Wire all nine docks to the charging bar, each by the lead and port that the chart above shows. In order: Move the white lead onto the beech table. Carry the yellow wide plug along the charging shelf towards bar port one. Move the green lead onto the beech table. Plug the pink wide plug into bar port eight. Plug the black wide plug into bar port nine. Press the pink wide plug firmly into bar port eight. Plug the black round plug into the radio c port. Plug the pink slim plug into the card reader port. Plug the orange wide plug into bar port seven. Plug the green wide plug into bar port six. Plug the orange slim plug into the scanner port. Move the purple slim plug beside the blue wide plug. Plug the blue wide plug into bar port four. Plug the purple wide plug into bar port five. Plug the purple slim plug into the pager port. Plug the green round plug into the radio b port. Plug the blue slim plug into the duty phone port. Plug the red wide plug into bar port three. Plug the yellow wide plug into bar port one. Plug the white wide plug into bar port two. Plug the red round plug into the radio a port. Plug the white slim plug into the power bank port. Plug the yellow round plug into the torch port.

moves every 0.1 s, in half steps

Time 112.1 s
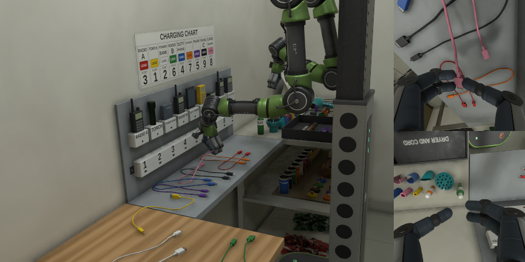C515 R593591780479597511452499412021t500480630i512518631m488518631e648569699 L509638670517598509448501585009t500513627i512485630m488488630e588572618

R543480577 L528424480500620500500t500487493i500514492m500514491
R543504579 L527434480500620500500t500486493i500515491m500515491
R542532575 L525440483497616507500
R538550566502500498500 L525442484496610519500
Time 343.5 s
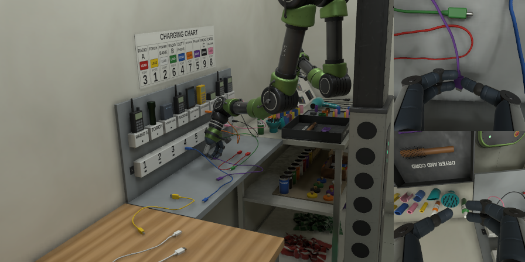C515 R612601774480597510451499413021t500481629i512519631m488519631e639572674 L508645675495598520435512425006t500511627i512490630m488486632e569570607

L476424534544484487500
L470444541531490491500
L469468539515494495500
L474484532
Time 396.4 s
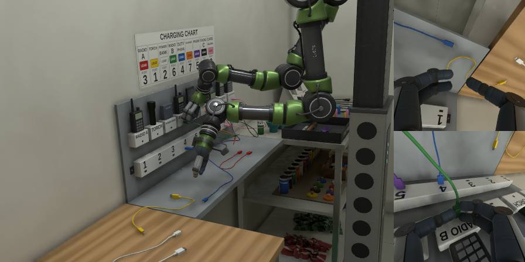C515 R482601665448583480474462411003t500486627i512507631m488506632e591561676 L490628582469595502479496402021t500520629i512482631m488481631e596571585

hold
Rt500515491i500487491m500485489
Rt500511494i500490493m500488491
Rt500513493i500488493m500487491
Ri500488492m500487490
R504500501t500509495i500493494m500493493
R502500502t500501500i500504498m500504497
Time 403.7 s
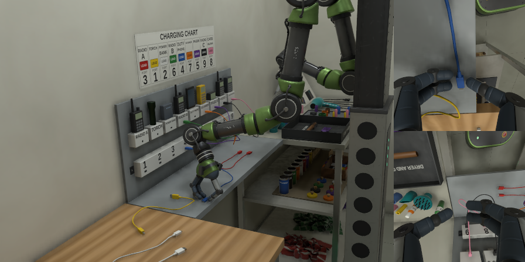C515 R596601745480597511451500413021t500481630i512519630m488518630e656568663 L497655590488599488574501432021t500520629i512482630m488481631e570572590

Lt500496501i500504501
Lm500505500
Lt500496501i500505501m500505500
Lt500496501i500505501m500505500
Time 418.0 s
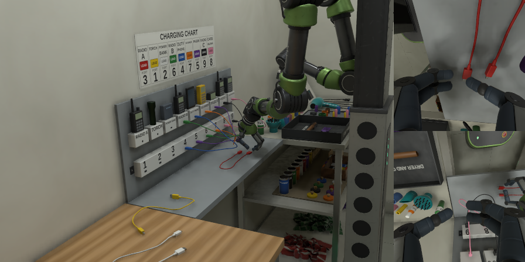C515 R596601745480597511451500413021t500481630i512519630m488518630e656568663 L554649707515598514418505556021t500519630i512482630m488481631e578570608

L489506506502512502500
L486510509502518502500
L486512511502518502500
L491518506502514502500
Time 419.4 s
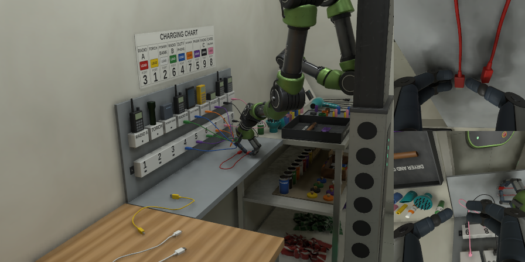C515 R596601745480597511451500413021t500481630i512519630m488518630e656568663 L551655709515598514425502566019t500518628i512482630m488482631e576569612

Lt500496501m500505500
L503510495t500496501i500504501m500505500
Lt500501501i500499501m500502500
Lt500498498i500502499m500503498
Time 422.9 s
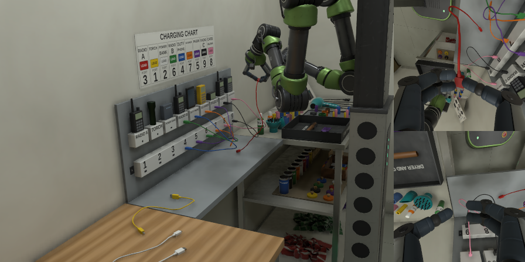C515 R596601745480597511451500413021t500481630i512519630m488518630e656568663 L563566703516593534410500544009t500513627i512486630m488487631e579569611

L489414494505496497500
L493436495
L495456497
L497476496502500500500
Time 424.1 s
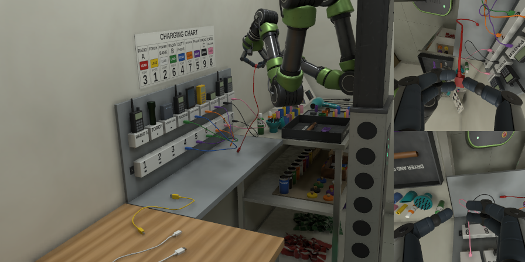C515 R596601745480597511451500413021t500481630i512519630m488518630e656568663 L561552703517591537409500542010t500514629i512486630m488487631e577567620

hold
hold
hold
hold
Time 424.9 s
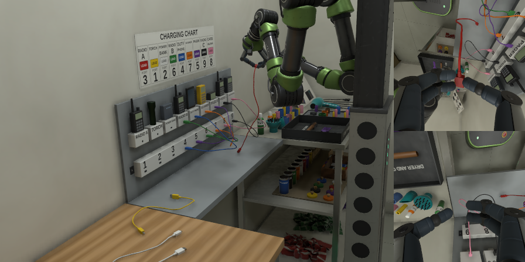C515 R596601745480597511451500413021t500481630i512519630m488518630e656568663 L561552703517591537409500542010t500514629i512486630m488487631e577567620

hold
hold
hold
hold
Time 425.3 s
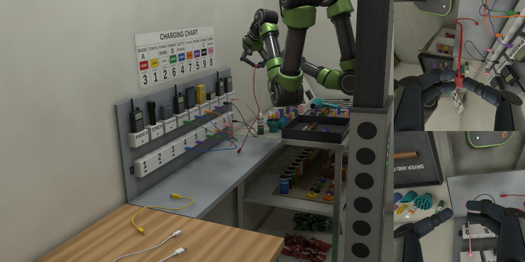C515 R596601745480597511451500413021t500481630i512519630m488518630e656568663 L561552703517591537409500542010t500514629i512486630m488487631e577567620

hold
hold
L501498496500498500500
L501490494502492500500
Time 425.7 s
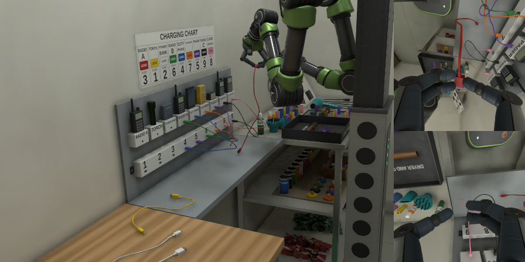C515 R596601745480597511451500413021t500481630i512519630m488518630e656568663 L561552703517591537409500542010t500514629i512486630m488487631e577567620

L500482492504484499500
L499464484506470499500
L493454475508458498500
L472456453513450501500
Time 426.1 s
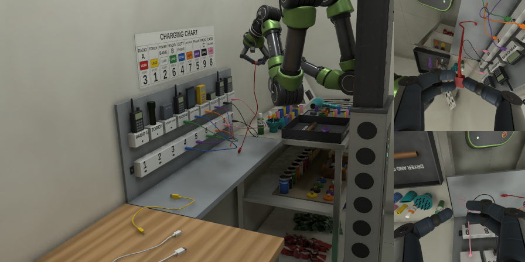C515 R596601745480597511451500413021t500481630i512519630m488518630e656568663 L561549702513590541405500531010t500514629i512486630m488487631e578566622

L451472433515450503500t500495498i500508494
L432508418504460501500t500494497i500509494m500508495
L424542412493474497500t500493497
L422568412487486497500i500510494
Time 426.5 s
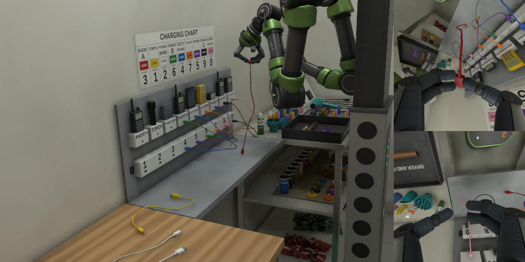C515 R596601745480597511451500413021t500481630i512519630m488518630e656568663 L550547690500588547400499503010t500514628i512486630m488487631e577568615

L425580414487492497500t500496499i500507495m500506496
L429582415489494498500
L433582414490494500500i500508495
L435582414492492502500t500494497i500509494m500507495
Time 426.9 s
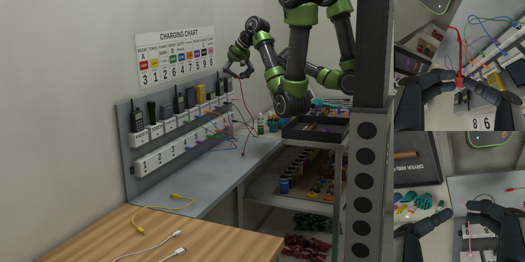C515 R596601745480597511451500413021t500481630i512519630m488518630e656568663 L539559677501591541400501500010t500514629i512486630m488487631e578572598

L436584411492490502500t500495498i500508495m500506496
L436586411494486499500t500494497i500508494m500507496
L439586413494484499500t500493497i500509494m500508495
L439588415494480499500
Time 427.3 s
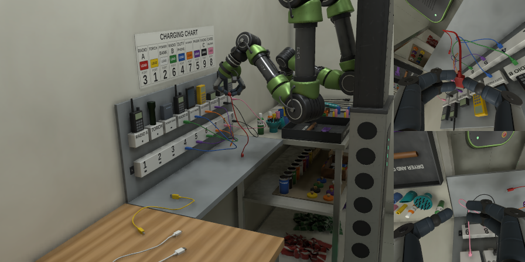C515 R596601745480597511451500413021t500481630i512519630m488518630e656568663 L526576660498593537400501492010t500514629i512486630m488487631e585572583

L440590417494476499500i500510494
L440594421493472497500
L441596423493470497500
L442600426493466495500
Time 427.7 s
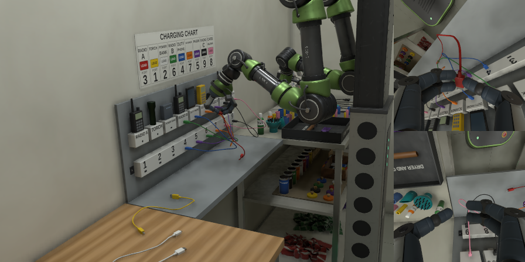C515 R596601745480597511451500413021t500481630i512519630m488518630e656568663 L516592647495594533403503478010t500514629i512486630m488487631e593571577

L439602431495462495500
L436604440496458493500
L432606449502452489500
L426606467507448486500
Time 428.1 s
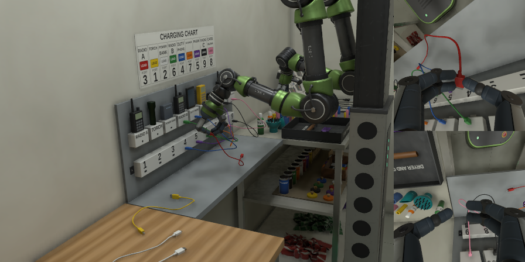C515 R596601745480597511451500413021t500481630i512519630m488518630e656568663 L505610636493595530411507455010t500514629i512486630m488487631e594571579

L419604484511446483500
L412596508513448483500
L410582527513452485500
L416562536512462489500
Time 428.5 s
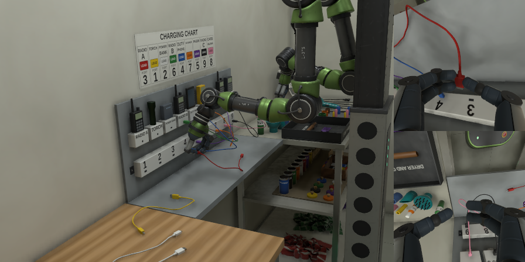C515 R596601745480597511451500413021t500481630i512519630m488518630e656568663 L492625635493594534427519434010t500514629i512486630m488487631e582573587

L426542538509470494500
L445524530504478497500
L462512522502484498500
hold
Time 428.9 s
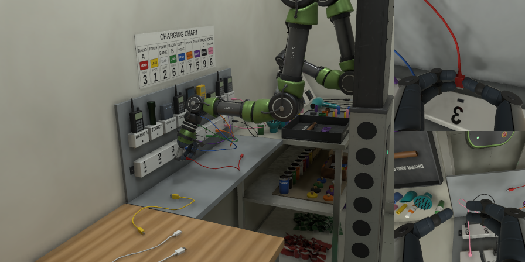C515 R596601745480597511451500413021t500481630i512519630m488518630e656568663 L479633641490592537442525423010t500514629i512486630m488487631e571572594

L493500504t500496499i500508495m500506497
hold
L500498500
hold
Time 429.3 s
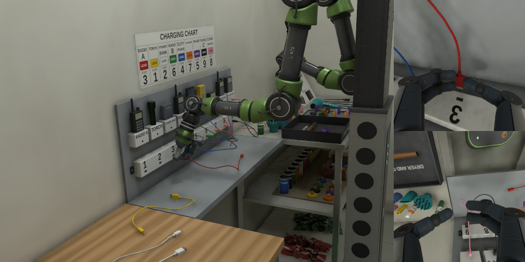C515 R596601745480597511451500413021t500481630i512519630m488518630e656568663 L478633642490592537443526422010t500514629i512486630m488487631e569571594

hold
hold
L502500500
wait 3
L493492506500498502500
L482486510501498504500
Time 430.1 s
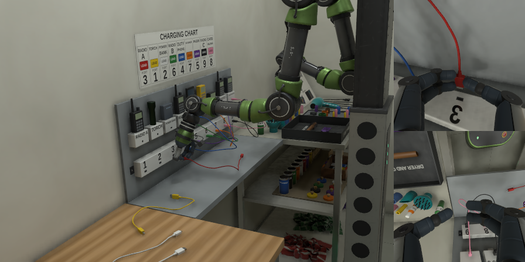C515 R596601745480597511451500413021t500481630i512519630m488518630e656568663 L477633643489592537443525422010t500514629i512486630m488488631e569571594

L476482511501498504500
L478486511503498504500
L485490507
L489494506
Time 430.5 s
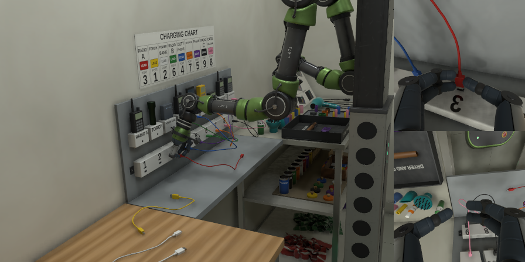C515 R596601745480597511451500413021t500481630i512519630m488518630e656568663 L473631645487592538444525421010t500514629i512486630m488488631e566571596

L495498503
hold
L498500500
Lt500494497i500508494m500506496
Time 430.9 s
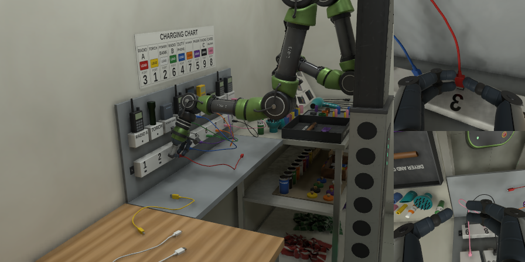C515 R596601745480597511451500413021t500481630i512519630m488518630e656568663 L473631645487591538444525421010t500514629i512486630m488488631e565571596

Lt500493497i500509494m500507496
Lt500492496i500510493m500508495
hold
Lt500491495i500511492m500509494
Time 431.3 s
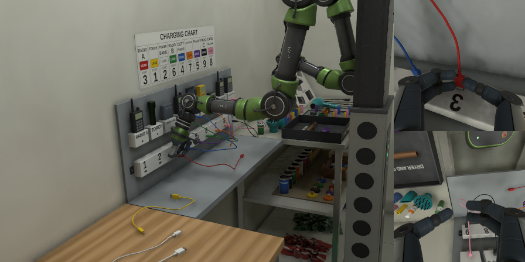C515 R596601745480597511451500413021t500481630i512519630m488518630e656568663 L472631645487591538444525421010t500513628i512486630m488487631e565571597

Lt500490495i500512492m500511494
L502498498t500489494i500513491m500511493
L500496500496500503500t500490495
L498496500
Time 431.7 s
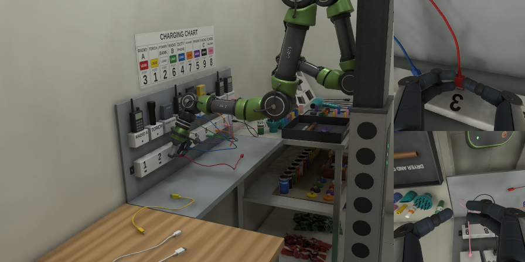C515 R596601745480597511451500413021t500481630i512519630m488518630e656568663 L472631645487592537443524421009t500513628i512486630m488487631e565571597

L496496501500500500500t500492496i500512492m500510494
L494496501505500497500t500490495i500513491m500511493
L493498504
L493498504500500502500
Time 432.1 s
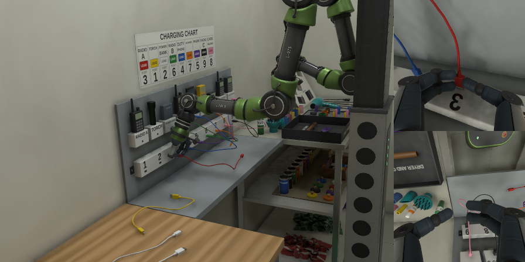C515 R596601745480597511451500413021t500481630i512519630m488518630e656568663 L472631645488591539444526421009t500513628i512486630m488487631e565570597

hold
hold
hold
L493498504509500496500t500488494i500515490m500513491
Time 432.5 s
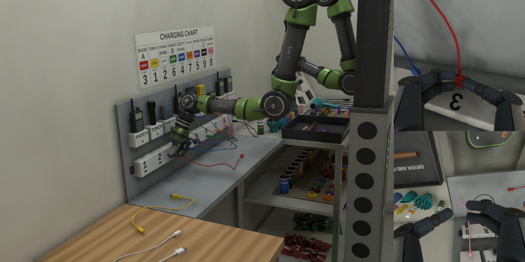C515 R596601745480597511451500413021t500481630i512519630m488518630e656568663 L472631645487592538443525421009t500513628i512486630m488487631e565570597

L493498504515500493500t500487493i500516489m500514491
L493496504511500494500
L491496504502500500500m500515490
L491498506502500500500
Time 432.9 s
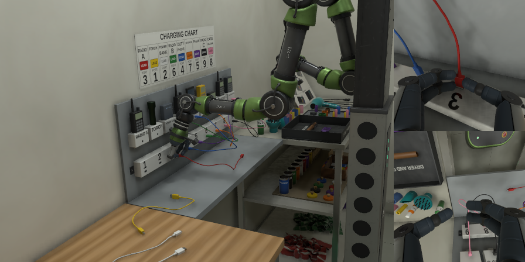C515 R596601745480597511451500413021t500481630i512519630m488518630e656568663 L472631645490590543444531423009t500513628i512486630m488487631e564570597

L489498506507500496500
L489498506505500497500
L487496507500500500500
hold
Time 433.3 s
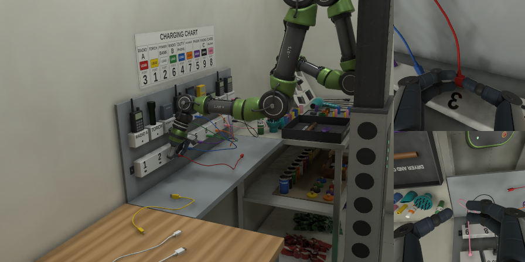C515 R597600745480597511451500413021t500481630i512519630m488518630e656568663 L472631645491589544445532423009t500513628i512486630m488487631e563570597

hold
hold
L493498504500500502500
hold
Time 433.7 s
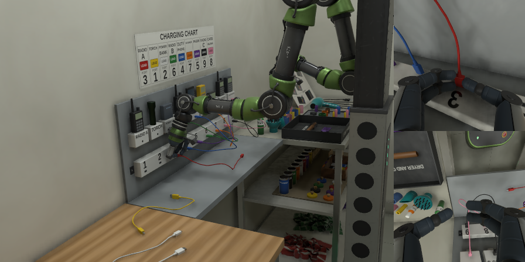C515 R596601745480597511451500413021t500481630i512519630m488518630e656568663 L471631646491590544445532423009t500513628i512486630m488488631e563570597

hold
L498498502
L500500500
L504500499
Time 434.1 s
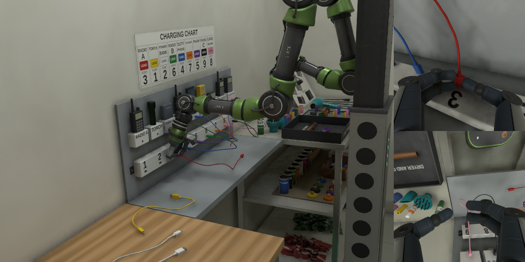C515 R596601745480597511451500413021t500481630i512519630m488518630e656568663 L471631646490589544444532423009t500513628i512486630m488488631e563570597

L506500499
hold
Lt500489495i500515490m500514490
Lt500487493i500516488m500515489
hold
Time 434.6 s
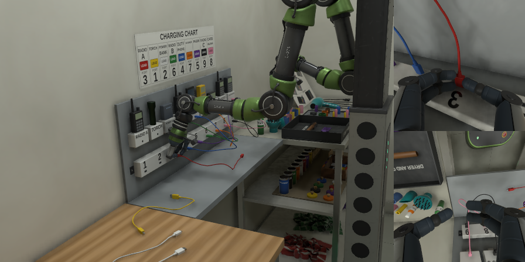C515 R596601745480597511451500413021t500481630i512519630m488518630e656568663 L471631646490589544444532423009t500513628i512486630m488488631e564570597

hold
L504500499t500493497i500509495m500508495
L502500500t500500501i500501500m500501500
Lt500502500i500499500m500498500
Lt500503500i500497500m500497500
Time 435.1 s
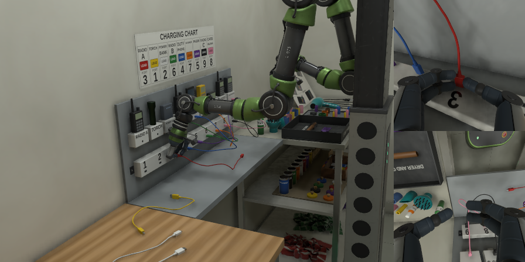C515 R596601745480597511451500413021t500481630i512519630m488518630e656568663 L471631646490589544444532423011t500515628i512486630m488487631e564570597

L502498500500500502500t500504500i500496500m500496500
L504496499501500504500t500503500
L505492495503500505500
L508486490506500509500t500501500m500497499
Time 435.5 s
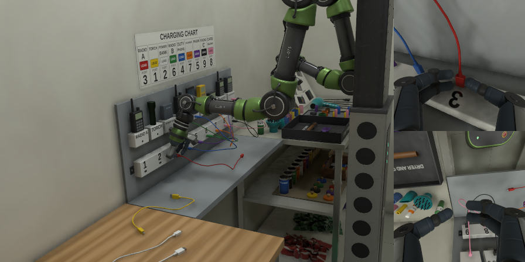C515 R596601745480597511451500413021t500481630i512519630m488518630e656568663 L471630646488589545444531423018t500518628i512482630m488483632e565571596

L513478483507500513500t500501501
L518474478510500516500t500501501
L521470475510500520500t500501501
L524472477512500520500
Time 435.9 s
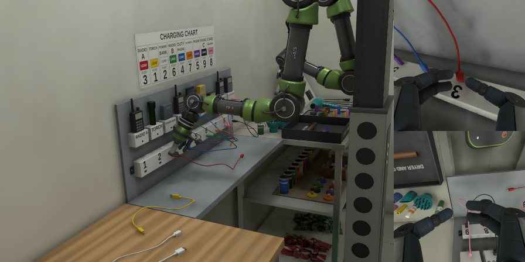C515 R596601745480597511451500413021t500481630i512519630m488518630e656568663 L474626642480585549441529425020t500519629i512482630m488481631e572572592

L517480484
L511490492
hold
L502500500500500502500
